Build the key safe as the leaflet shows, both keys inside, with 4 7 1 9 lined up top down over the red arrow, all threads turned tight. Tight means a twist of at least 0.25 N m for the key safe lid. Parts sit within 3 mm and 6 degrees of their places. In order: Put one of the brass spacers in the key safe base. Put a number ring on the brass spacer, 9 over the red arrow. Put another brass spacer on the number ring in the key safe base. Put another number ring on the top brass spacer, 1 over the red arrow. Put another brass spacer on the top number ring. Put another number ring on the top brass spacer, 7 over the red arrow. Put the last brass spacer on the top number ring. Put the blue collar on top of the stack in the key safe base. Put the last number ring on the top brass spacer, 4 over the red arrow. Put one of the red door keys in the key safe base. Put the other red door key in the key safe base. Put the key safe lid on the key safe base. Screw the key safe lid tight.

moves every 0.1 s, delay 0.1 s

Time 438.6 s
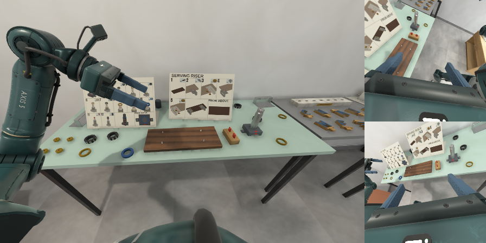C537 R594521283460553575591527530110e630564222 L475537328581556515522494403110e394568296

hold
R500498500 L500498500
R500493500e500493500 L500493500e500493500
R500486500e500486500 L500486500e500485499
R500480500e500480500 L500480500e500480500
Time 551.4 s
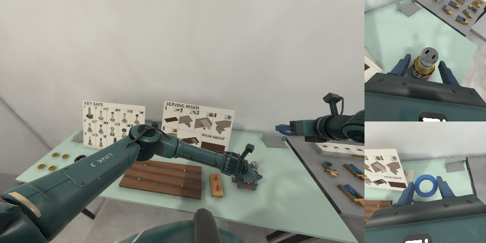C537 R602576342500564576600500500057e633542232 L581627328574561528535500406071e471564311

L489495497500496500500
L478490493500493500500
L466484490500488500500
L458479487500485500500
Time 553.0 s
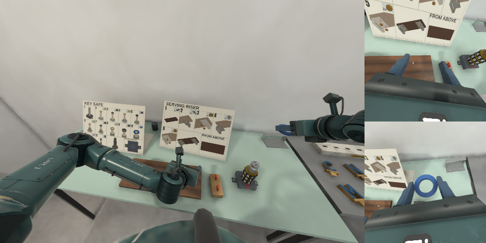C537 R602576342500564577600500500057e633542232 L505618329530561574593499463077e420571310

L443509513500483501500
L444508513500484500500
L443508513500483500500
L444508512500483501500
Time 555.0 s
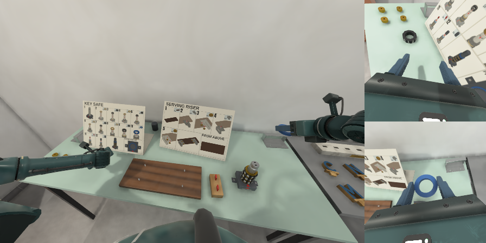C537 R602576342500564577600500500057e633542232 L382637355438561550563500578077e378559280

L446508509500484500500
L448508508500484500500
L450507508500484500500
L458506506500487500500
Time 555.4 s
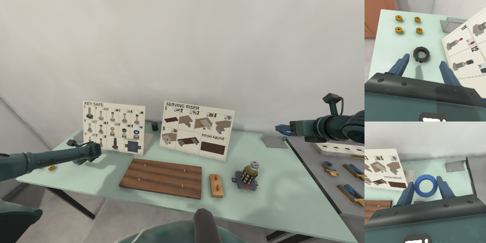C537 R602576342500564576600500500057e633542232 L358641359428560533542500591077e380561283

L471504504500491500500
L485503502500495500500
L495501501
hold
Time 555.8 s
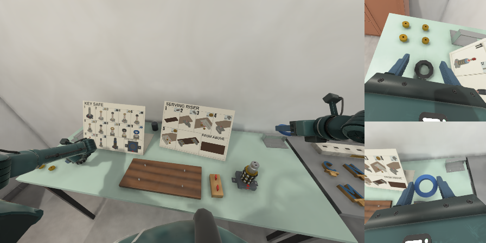C537 R602576342500564576600500500057e633542232 L347642361424561524530500595077e384565287

hold
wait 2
L500506501500501500500
L501512502
L502518502500501501500
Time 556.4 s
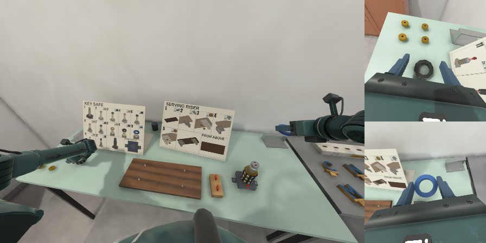C537 R602576342500564577600500500057e633542232 L347644361425561525531500595077e385565287

L502520502500502501500e511510508
L501516500
L501509501
L501505500
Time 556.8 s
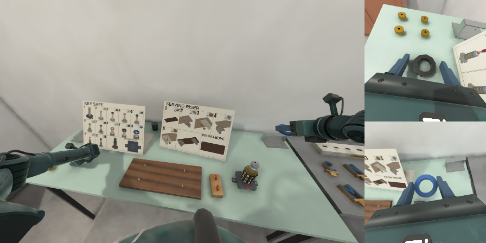C537 R602576342500564576600500500057e633542232 L348651362424560526533500594077e389569290

hold
hold
L499500500500500500460
L500500500500500500460
L500500500500500500460
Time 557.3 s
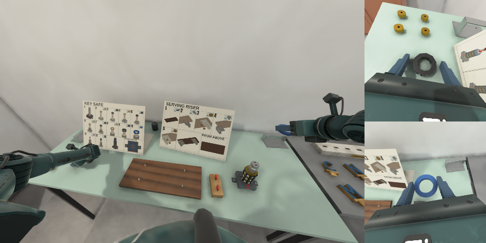C537 R602576342500564577600500500057e633542232 L348652362424560526533500594075e390570290

L500500500500500500460
L500500500500500500460
L500500500500500500490
L500500500500500500490
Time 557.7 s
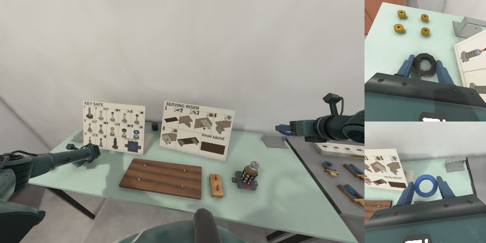C537 R602576342500564576600500500057e633542232 L348652362424560526533500594054e390570290

L500500500500500500490
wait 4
L501495500
L503489500500501500500
L513484499500505500500
L525482498499509500500
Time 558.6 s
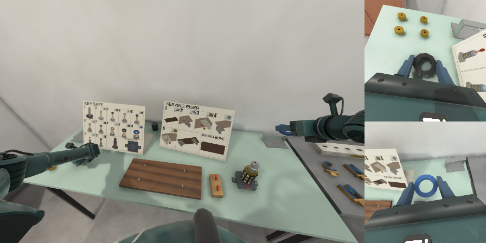C537 R602576342500564576600500500057e633542232 L349649362425560527534500594054e388569289

L538483497499514499500
L547486496499517499500
L552488495500518500500
L553489495500519500500
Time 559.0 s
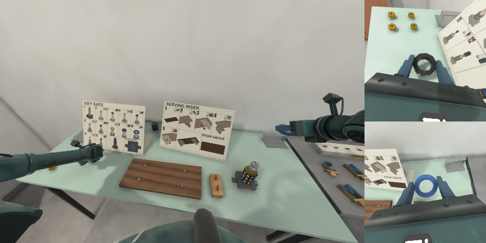C537 R602576342500564577600500500057e633542232 L367642360433561542554501584054e381562283

L554489494499519499500
L553489494499519499500
L554488494499519500500e498495499
L553489494499519500500e500495502
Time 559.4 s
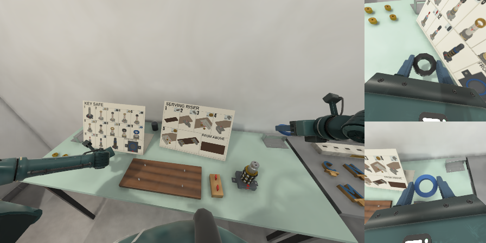C537 R602576342500564577600500500057e633542232 L391637357448562559576501565054e378559280

L555489494499519499500
L554489494499519499500
L554489494499519499500
L555488493499519499500
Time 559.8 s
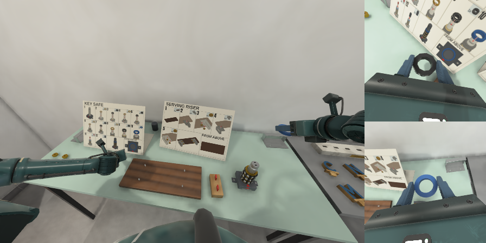C537 R602576342500564577600500500057e634542232 L415631354468563571591501540054e378558280

L554488493500519499500
L555488493500519499500
L554489493500518499500e509501514
L555488495500519499500
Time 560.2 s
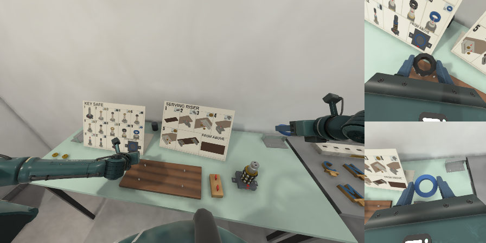C537 R602576342500564576600500500057e634542232 L439626350489564577599501513054e380559284

L554487501502518497500
L552486509505516494500
L551484517509515491500
L551482522511514489500
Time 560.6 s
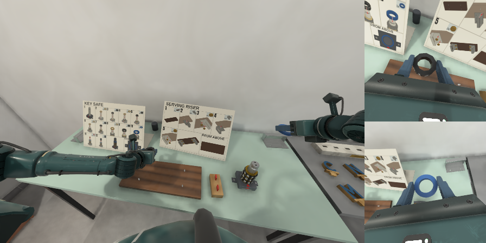C537 R602576342500564576600500500057e633542232 L462620352514559580599495487054e386560291

L551482521510514489500
L553480518510515489500e518507515
L553479514510516489500e519507514
L553479510510516490500e519508513
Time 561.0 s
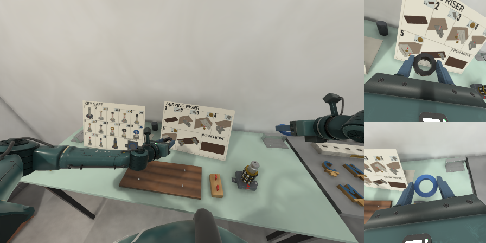C537 R602576342500564576600500500057e633542232 L486611360540542581592483464054e393564297

L554480506509517491500
L554480502509518492500
L554480498508518493500
L554481494508519494500
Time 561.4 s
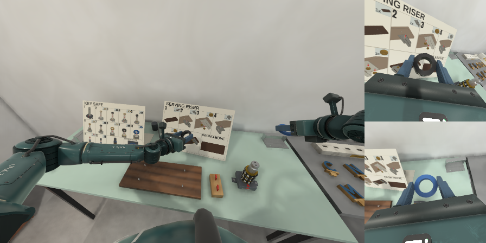C537 R602576342500564576600500500057e633542232 L509602362565525572576479439054e402568303

L555482490507520495500
L553485487507520496500
L552488484507521498500
L553491480506522500500
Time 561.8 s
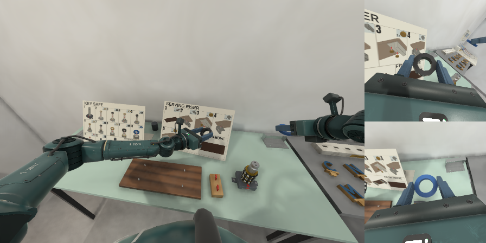C537 R602576342500564576600500500057e633542232 L533595357585513551553483417054e414572307

L552495476506521503500
L551498474506521505500
L549504472505522508500
L548510470504521512500
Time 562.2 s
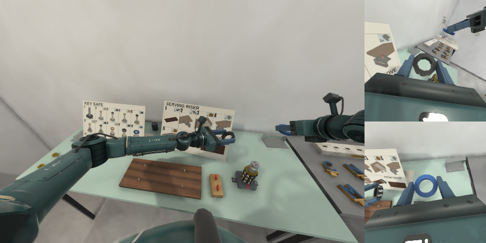C537 R602576342500564576600500500057e633542232 L556593346597514522523493403054e430574311

L545517469504520516500
L540523470503519519500
L533527472502516523500
L525528476502513524500
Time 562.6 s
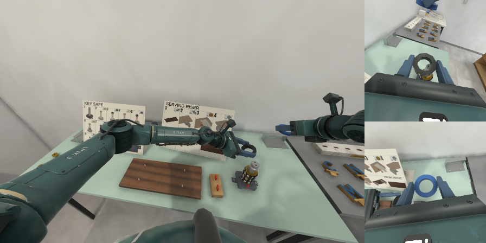C537 R602576342500564576600500500057e633542232 L575602333592538494494500400054e451563316

L516522484502508519500
L509515490502504513500
L503507495501502507500
hold
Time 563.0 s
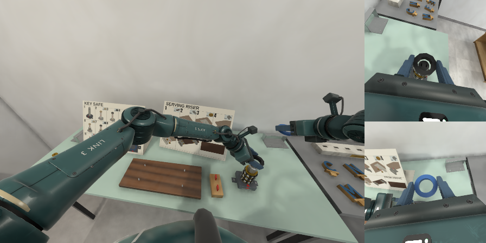C537 R602576342500564576600500500057e633542232 L581610326578561487483500401054e469551314

hold
hold
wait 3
L501503501
L502508501
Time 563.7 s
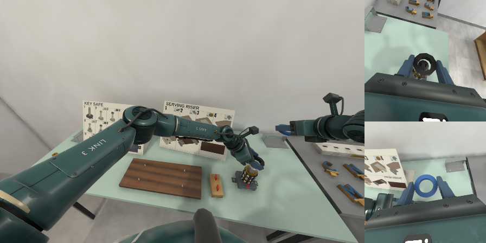C537 R602576342500564576600500500057e633542232 L581611326578561486483500402054e470551314

L502515500
L501521500
L500523499
L500522500
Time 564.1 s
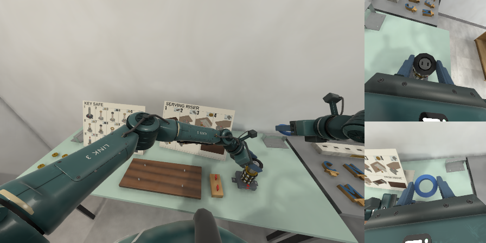C537 R602576342500564576600500500057e633542232 L582617326578561486482500402054e472556313

L500517500
L500511500
L500505500
hold
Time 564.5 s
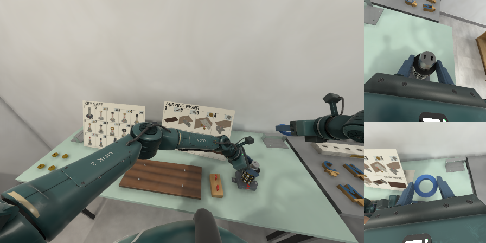C537 R602576342500564576600500500057e633542232 L582624326578561486483500402054e473562311

hold
hold
L500502500499500501524
hold
L500501500500500500500
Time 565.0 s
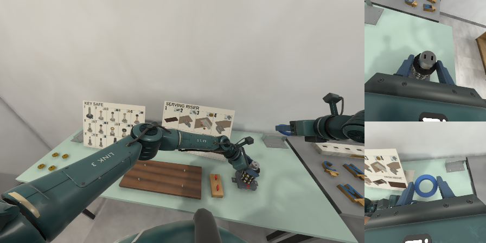C537 R602576342500564577600500500057e634542232 L582624327578561486483500402061e473563310

hold
hold
hold
L500497500
L500490500
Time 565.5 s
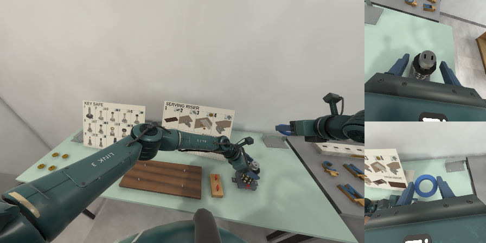C537 R602576342500564576600500500057e633542232 L582624326578561486482500402078e473563310

L499481500498498497500
L497474501496496492500
L493474504494492487500
L489478507492488481500
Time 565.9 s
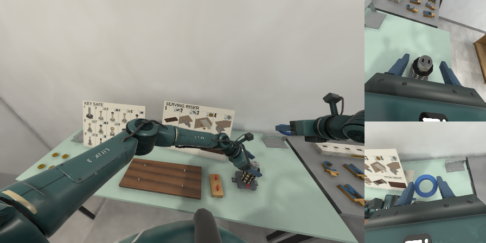C537 R602576342500564577600500500057e633542232 L581617326582556487485498401078e469560313

R498503499 L481483513491484479500
R495507497500501500500 L472486522492480481500
R489515494499502500500 L465490527493479485500
R483525490499504500500 L458495529494478488500
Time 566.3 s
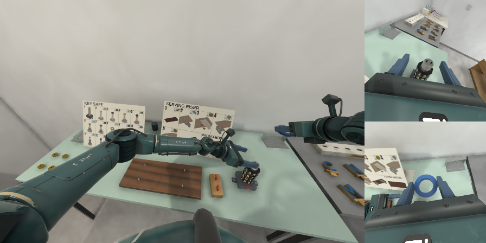C537 R601577341501564577600500499057e634542232 L573609332595530502507487401078e451572313

R478533487499505500500 L454499529495478492500
R475536486499505500500 L452502527496480496500
R475537486499505500500 L451505524497482499500
R475537485499505500500 L449509520497483502500
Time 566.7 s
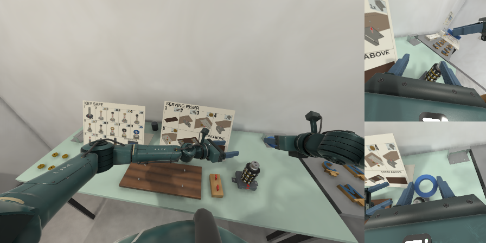C537 R592591336506566575600500492057e633546235 L554607345593520531535477409078e432578309

R477533487499504501500 L449510516497485504500
R480529488499504501500 L447511513497486506500
R484522491499503500500 L446512509496487508500
R490513495 L447513505496488509500
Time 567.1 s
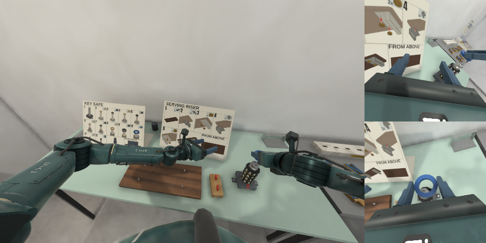C537 R582606331510567573599500486057e631552242 L531612352582526551557476421078e416573308

R496507497 L447513501497490510500
L447513497497492512500
R500500500500501500500 L448511492496493513500
L448511488495495514500
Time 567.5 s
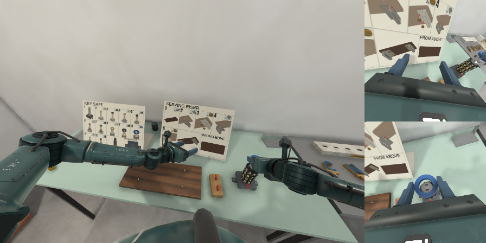C537 R580610329512568573599500485057e630555244 L507617353568541561572482433078e403564305

L450510485495497515500
L453508482496499515500
L462506483496500513500
L474504487497500509500
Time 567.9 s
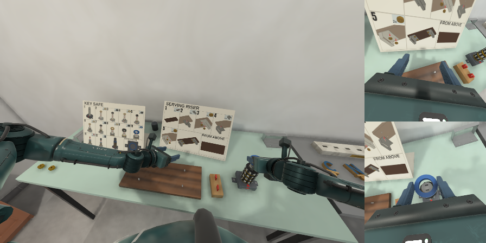C537 R580610329512568573599500484057e630555244 L485621347553558562578494438078e392552299

R500500500 L486503493498500505500
L495502497
L499500500500500501500
hold
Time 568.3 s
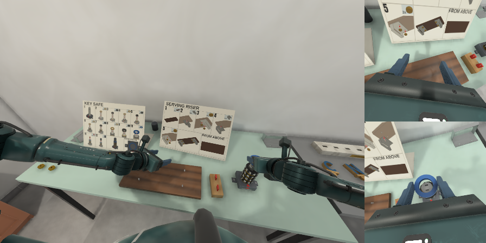C537 R580609329512568573599500484057e630555244 L477623343548564560579499439078e388548297

hold
R500502499
R500505499
R500511499
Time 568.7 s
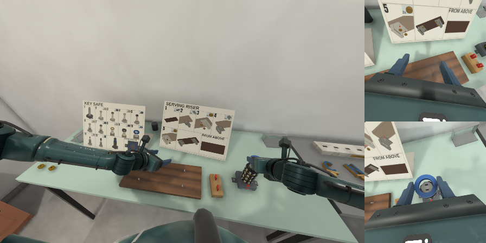C537 R580610329512568573599500484057e630555244 L477623343547564560579500439078e388548297

R499516499
R499519499
R500518500
R500514500
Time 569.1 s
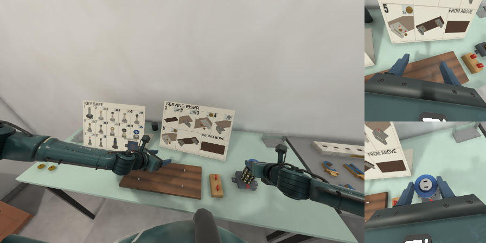C537 R580617329512568573599500483057e629558245 L477623343547564560579500439078e388548297

R500509499e499500503
hold
hold
hold
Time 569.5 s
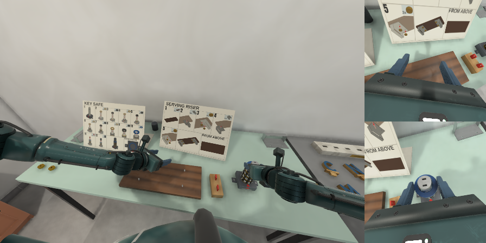C537 R580620329512567573599500483057e629559246 L477623343547564560579500439078e388548297

R500501499500500500523
hold
R500500500
hold
hold
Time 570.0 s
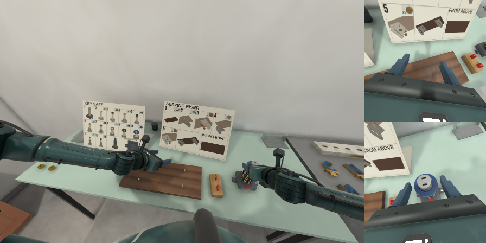C537 R580621329512567573599500483077e629559246 L477623343547564560579500439078e388548297

hold
R500496500
R500488500
R500476501
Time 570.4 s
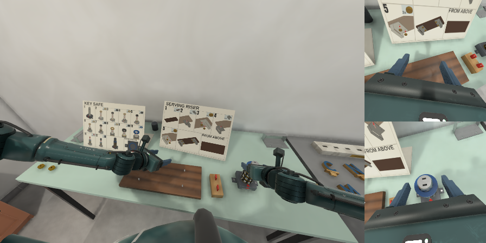C537 R580620329512567573599500484080e629558245 L477623343547564560579500439078e388548297

R500463501
R497456504502498501460
R492455511506496503460
R483459520511492505460
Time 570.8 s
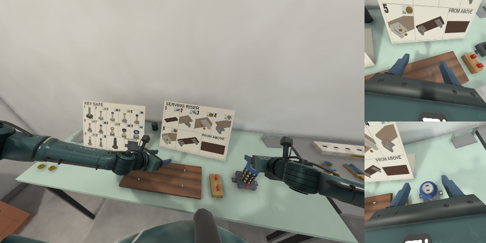C537 R579605329511567574599501485077e630553243 L477623343547564560579500439078e388548297

R473466529517488507465
R465469532521484508500
R461471528522481508500
R459474521521479507500
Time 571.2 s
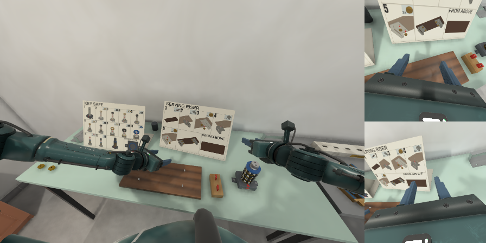C537 R568589341492547588599511503041e630553245 L477623343547564560579500439078e388548297

R457477513520477506500
R455481505518475504500
R455488497516473501500
R458497489513472498500
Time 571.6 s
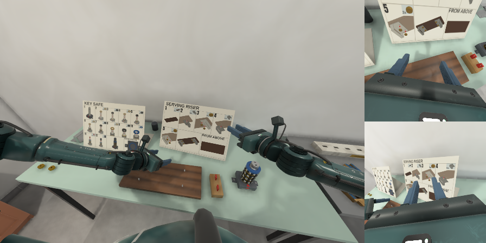C537 R550578347458519589591513540033e628558248 L477623343547564560579500439078e388548297

R461507483510472495500
R465516478507473492500
R471526475504473489500
R477536473501474486500
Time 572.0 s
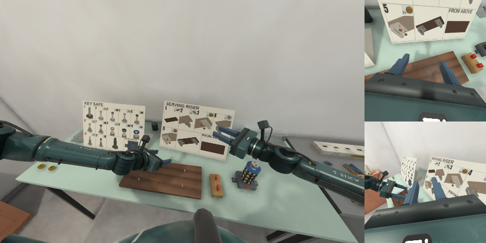C537 R533580341427511567567498574033e625565251 L477623343547564560579500439078e388548297

R485544473498476484500
R494549473496479482500
R502553474494482480500
R510553477493485479500
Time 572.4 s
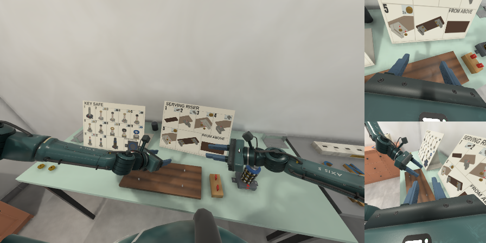C537 R526599329412531537535488593033e624562257 L477623343547564560579500439078e388548297

R516551480491488479500
R522550481490491478500
R525547482491493479500
R523539485492494482500
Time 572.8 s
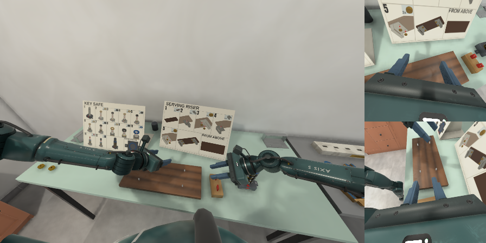C537 R532622320422561515513493599033e622555264 L477623343547564560579500439078e388548297

R516527490494496487500
R509514495497498492500
R504505498
hold
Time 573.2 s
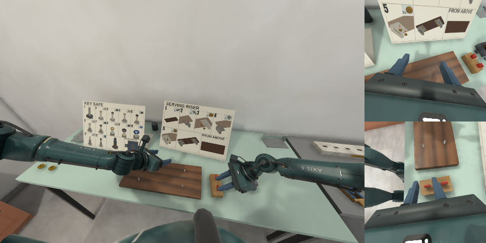C537 R540634315435576504506500600033e619552268 L477623343547564560579500439078e388548297

R499500500
hold
hold
hold
R500505500500501500500
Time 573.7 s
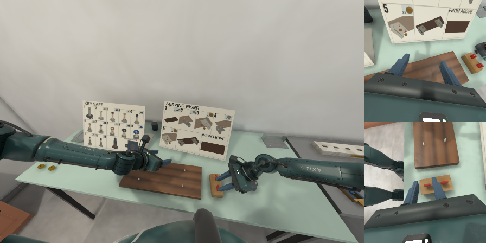C537 R540635315436577504506500600033e619552268 L477623343547564560579500439078e388548297

R501511500500502500500e498503502
R501516500500502500500e497508502
R500518500500502500500e496511502
R500516500e496510502
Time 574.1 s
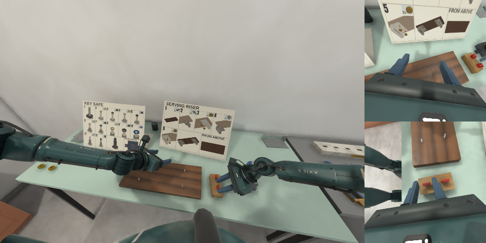C537 R540640315436577506509500600033e618554269 L477623343547564560579500439078e388548297

R500511500e497506502
hold
hold
R500500500
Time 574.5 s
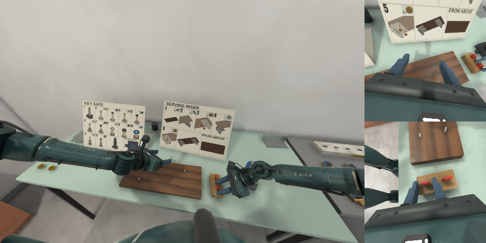C537 R540644315436577506510500600033e617557270 L477623343547564560579500439078e388548297

R501500500500500500467
hold
R500500500
hold
hold
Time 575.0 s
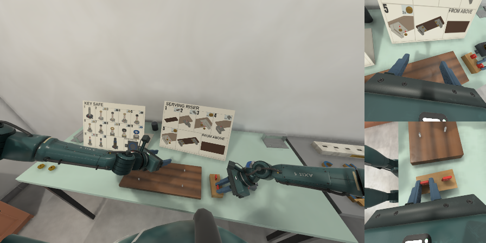C537 R540644315436577506510500600019e617557270 L477623343547564560579500439078e388548297

hold
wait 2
R500496500
R500491500
R500484500
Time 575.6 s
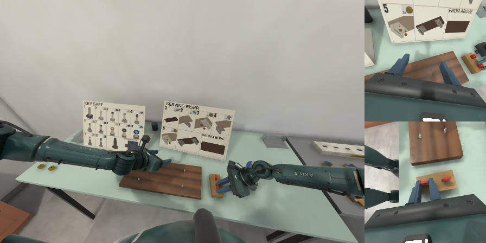C537 R540643315436577506510500600019e617557270 L477623343547564560579500439078e388548297

R500477501500500501500
R496472505501502503500
R489468510503505507500
R479465517506508513500
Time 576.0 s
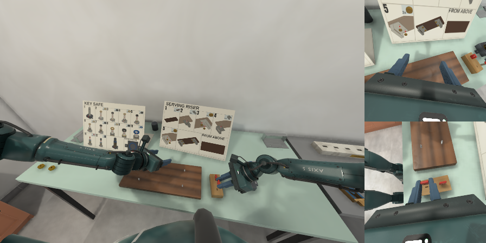C537 R538632317434574509512499599019e619552268 L477623343547564560579500439078e388548297

R473462525509512518500
R474459530510516520500
R480457533510519520500
R489456534510522519500
